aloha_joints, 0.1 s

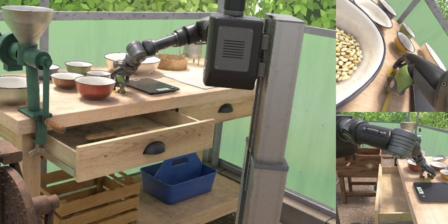R joints 38 88 121 111 41 68 -87, 449 -391 879, 0 0 -100, 59 -81 0, 19, tips 19 26 98, 20 73 98, 7 49 67, -12 46 61, -25 44 56. Torso joints 815. Camera 186 1542 1379, 2 -96 -28, -100 -5 8
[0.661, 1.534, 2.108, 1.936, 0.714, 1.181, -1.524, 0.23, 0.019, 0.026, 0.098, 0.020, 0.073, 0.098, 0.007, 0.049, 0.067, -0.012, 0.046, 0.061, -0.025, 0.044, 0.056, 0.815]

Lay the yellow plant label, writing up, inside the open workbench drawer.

[0.678, 1.550, 2.117, 1.951, 0.736, 1.197, -1.539, 0.06, 0.019, 0.029, 0.096, 0.021, 0.068, 0.096, 0.007, 0.049, 0.065, -0.012, 0.046, 0.059, -0.025, 0.044, 0.054, 0.815]
